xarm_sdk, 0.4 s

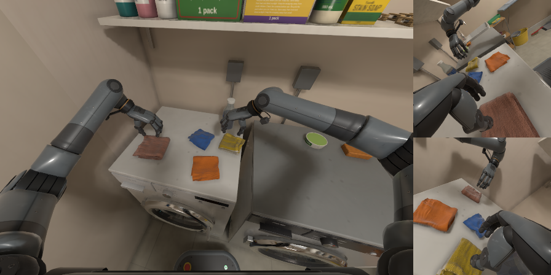R 601 -118 974, 2 6 -100, 34 94 6, 51, tips 17 13 124, 27 81 125, 6 81 124, -16 81 121. L 594 262 967, -1 0 -100, -3 100 0, 46, tips 16 -15 124, 26 -78 125, 6 -78 125, -15 -78 120. Base. Head 0 46. Camera 131 0 1416, 70 0 -72, 0 -100 0
right.set_servo_cartesian([600.5, -118.4, 973.5, 176.6, -0.1, 160.2])
right.set_gripper_position(455)
right.move_thumb(16.9, 12.9, 123.6)
right.move_index(26.6, 80.7, 124.7)
right.move_middle(5.6, 80.9, 124.5)
right.move_ring(-15.7, 81.2, 120.9)
left.set_servo_cartesian([593.9, 261.5, 966.7, 180.0, -0.5, -178.5])
left.set_gripper_position(409)
left.move_thumb(16.5, -15.3, 123.6)
left.move_index(26.4, -77.9, 124.6)
left.move_middle(5.6, -77.9, 125.0)
left.move_ring(-15.4, -78.2, 120.5)
base.move(0.0, 0.0, 0.0)
head.move(0.0, 45.9)

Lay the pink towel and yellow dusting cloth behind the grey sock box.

right.set_servo_cartesian([600.0, -118.3, 973.7, 176.5, 0.0, 160.2])
right.set_gripper_position(454)
right.move_thumb(16.9, 13.5, 123.6)
right.move_index(26.7, 80.0, 124.7)
right.move_middle(5.6, 80.1, 124.4)
right.move_ring(-15.7, 80.5, 120.9)
left.set_servo_cartesian([589.6, 242.5, 941.1, 177.2, -0.2, -183.1])
left.set_gripper_position(278)
left.move_thumb(17.0, -23.5, 122.6)
left.move_index(26.4, -73.7, 124.1)
left.move_middle(5.6, -74.3, 124.4)
left.move_ring(-15.4, -74.2, 120.5)
